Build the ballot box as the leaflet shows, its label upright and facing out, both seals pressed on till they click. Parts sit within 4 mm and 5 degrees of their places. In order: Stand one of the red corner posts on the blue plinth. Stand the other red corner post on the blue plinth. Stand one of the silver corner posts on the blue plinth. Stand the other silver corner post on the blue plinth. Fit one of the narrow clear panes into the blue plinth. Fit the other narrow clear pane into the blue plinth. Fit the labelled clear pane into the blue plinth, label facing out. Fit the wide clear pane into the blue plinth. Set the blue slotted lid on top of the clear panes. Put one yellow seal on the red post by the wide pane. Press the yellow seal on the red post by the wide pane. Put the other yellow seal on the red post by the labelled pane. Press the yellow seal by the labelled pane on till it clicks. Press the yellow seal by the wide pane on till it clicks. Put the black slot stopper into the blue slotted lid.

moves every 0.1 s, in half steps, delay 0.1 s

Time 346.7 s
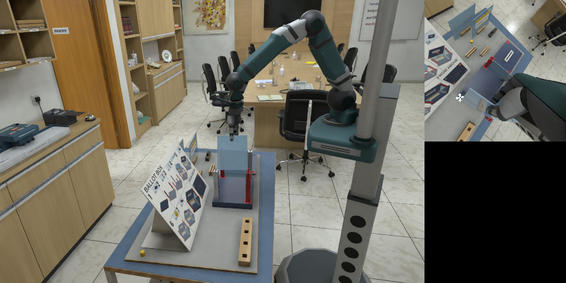C524 R519620526487580442521560577000t515538624i516554625m506544570e598511540

R500508500
R501508502
R498504501
R494500502
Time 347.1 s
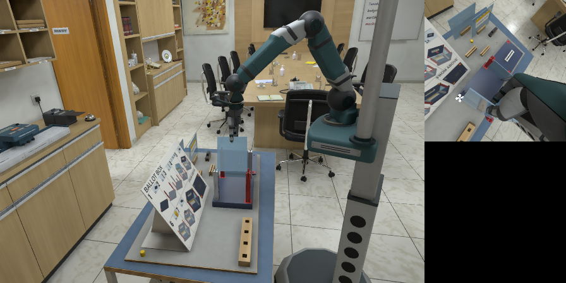C524 R519622526487580442521560578000t515538624i516554625m506544570e597512540

hold
hold
hold
R500500500
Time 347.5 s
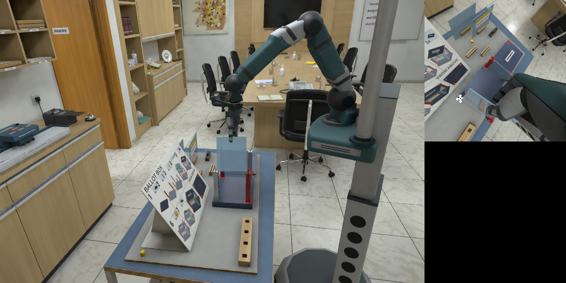C524 R519622526487580442521560578000t515538624i516554625m506544570e596512540

R500504500
R500508500
hold
R501502497
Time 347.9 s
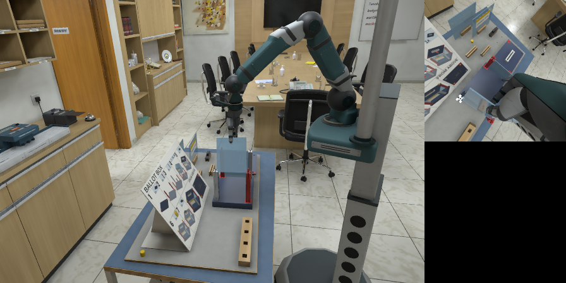C524 R519623526487580442521560577000t515538624i516554625m506544570e596512540

R500498489
R499496477
R499496470500500500500
R499498470
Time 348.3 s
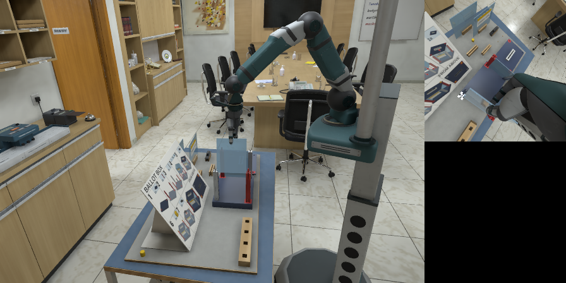C524 R519622523487580442521560578000t515538624i516554625m506544570e596513539

R499502470
R499508470
R500512474
R500514478
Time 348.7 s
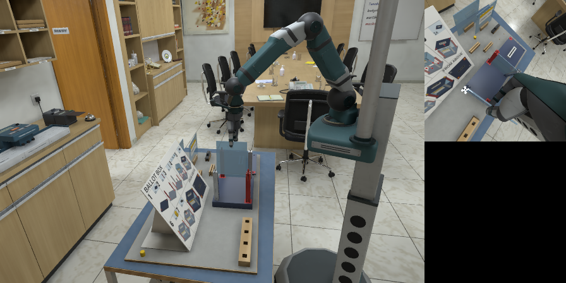C524 R518623516487580442521559578000t514536625i516555626m506544570e595513537

R499510487
hold
R500500500
hold
hold
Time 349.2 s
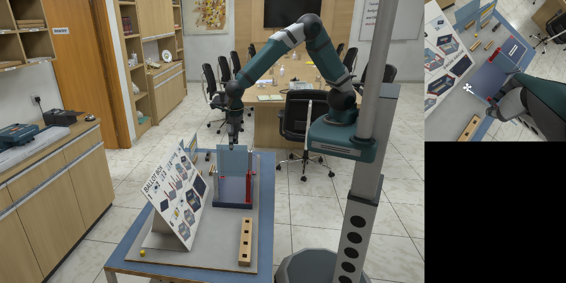C524 R518625514487580442521559578000t514536625i516556626m506544570e594514535

R499520498
R497542499
R497562499
R497576499
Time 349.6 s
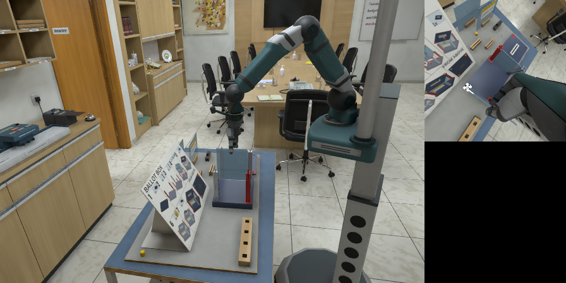C524 R518631514487580442521559578000t514535625i516556626m506544570e591516535

R500584500
R503584501
R503574501
R500560500
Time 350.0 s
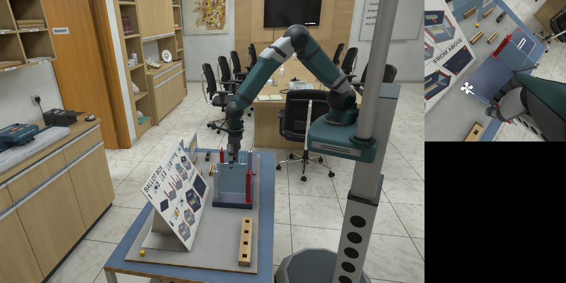C524 R518649514487581442521559578000t514535625i516556626m506544570e582523533

R500542500
R502528499
R500514500
R500504500
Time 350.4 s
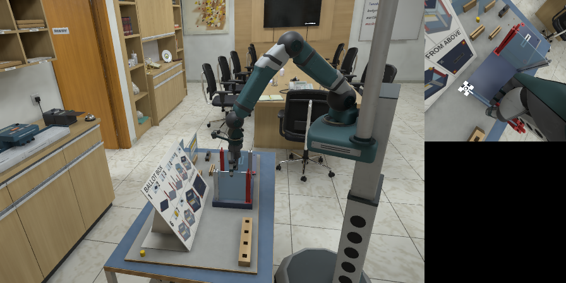C524 R518657514487580442521559578000t514535625i516555626m506544570e577528532

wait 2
Rt502506499i500499500m500500501
Rt501495501i499512502m500498510
Rt501480502i500528503m498510535
Rt499464500i503542499m497538550
